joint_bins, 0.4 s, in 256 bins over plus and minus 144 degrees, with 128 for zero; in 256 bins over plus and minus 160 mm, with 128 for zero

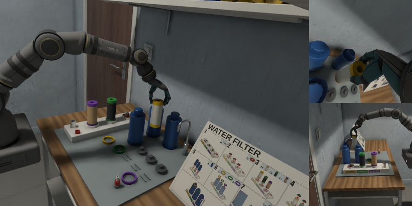R joints 15 39 1 63 -20 45 33, 639 -176 256, 0 0 -100, 80 -60 0, 42, tips 13 12 104, 21 66 105, 6 67 105. Torso joints 573. Base. Camera 66 -805 608, 61 69 -39, 78 -62 12

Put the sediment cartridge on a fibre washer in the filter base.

121 129 128 122 127 134 130 86 128 128 128 128 128 128 128 128 128 128 128 128 128
